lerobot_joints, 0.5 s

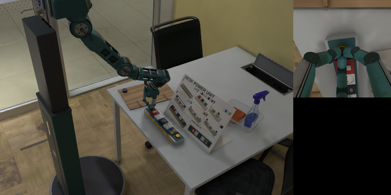R joints 18 32 42 15 -111 23, 456 -95 71, 0 0 -100, 76 -65 0, 4, tips 0 -10 153, 9 5 152, -9 5 153. Torso joints 806. Base. Camera -441 -1307 1323, 45 64 -62, 83 -56 2
{"j1.pos": 18.2, "j2.pos": 31.7, "j3.pos": 42.2, "j4.pos": 15.0, "j5.pos": -111.0, "j6.pos": 22.7, "grip.pos": 3, "thumb_x.pos": 0.0, "thumb_y.pos": -10.5, "thumb_z.pos": 152.7, "index_x.pos": 9.3, "index_y.pos": 5.4, "index_z.pos": 152.5, "middle_x.pos": -8.9, "middle_y.pos": 5.1, "middle_z.pos": 152.7, "t1.pos": 805.7, "forward.pos": 0.0, "left.pos": 0.0, "turn_left.pos": 0.0}

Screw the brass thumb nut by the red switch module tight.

{"j1.pos": 8.7, "j2.pos": 30.6, "j3.pos": 44.2, "j4.pos": -20.0, "j5.pos": -110.2, "j6.pos": -30.4, "grip.pos": 3, "thumb_x.pos": 0.0, "thumb_y.pos": -10.3, "thumb_z.pos": 152.6, "index_x.pos": 9.7, "index_y.pos": 5.6, "index_z.pos": 152.2, "middle_x.pos": -8.9, "middle_y.pos": 5.7, "middle_z.pos": 153.3, "t1.pos": 805.7, "forward.pos": 0.1, "left.pos": 0.0, "turn_left.pos": 0.0}
